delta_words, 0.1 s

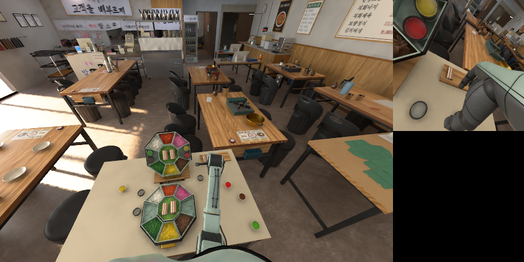R 92 783 541, 0 100 0, 11 0 99, 51, tips 19 8 149, 19 104 150, 8 52 89, -14 48 80. Base. Head 38 40. Camera 1684, 0 64 77, 100 0 0

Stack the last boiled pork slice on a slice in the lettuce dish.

R left 5 up 2 away 24 ccw 3 open 1t500500500i500500500m500500500r500500500 B500500500
